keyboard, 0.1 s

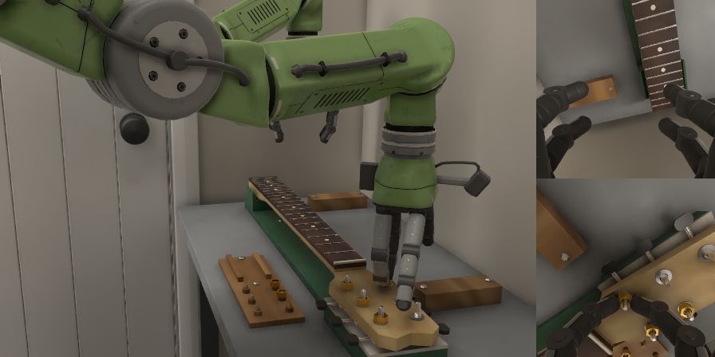R 157 298 708, 0 100 0, -35 -1 -94, 126, tips 18 -104 128, 18 103 128, -18 11 145, -18 -13 145. L 62 207 1162, 0 100 0, -100 0 3, 66, tips 19 41 146, 18 -41 146, -18 -41 146, -18 41 146. Base. Camera 1222, 0 24 97, 100 0 0

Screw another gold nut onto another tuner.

R> s1 e2
